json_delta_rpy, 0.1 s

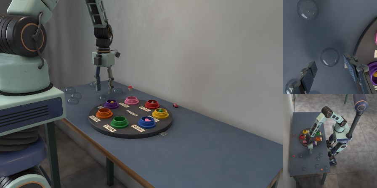R 453 223 63, 0 0 -100, 22 -97 0, 68. Base. Camera -154 -673 412, 66 68 -33, 73 -69 4

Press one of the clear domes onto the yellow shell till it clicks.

{}
